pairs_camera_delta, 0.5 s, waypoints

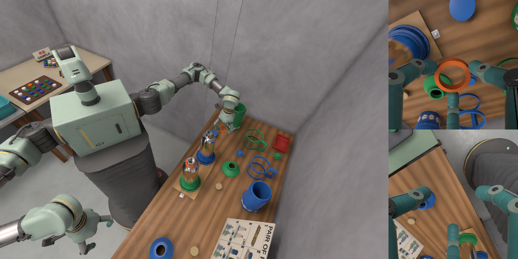R -348 360 628, -5 63 78, -3 -78 63, 68, tips 0 -42 147, 36 21 147, -36 21 147. L 181 -10 1080, -4 63 78, 38 -71 59, 49, tips 0 32 146, 28 -16 146, -29 -17 146. Base. Camera 1025, 4 -63 -78

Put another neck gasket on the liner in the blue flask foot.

R: position x=+0 y=+0 z=+0 grip=+1 index index_x=+0 index_y=+0 index_z=+0 middle middle_x=-1 middle_y=+0 middle_z=+0 | L: position x=-57 y=-23 z=-120 rotation rx=-0.8 ry=+10.2 rz=+13.4 grip=-2 thumb thumb_x=+0 thumb_y=-1 thumb_z=+0 index index_x=+0 index_y=+1 index_z=-1 middle middle_x=+1 middle_y=+0 middle_z=+0 | base forward=+0 left=+0 turn_left=+0.0
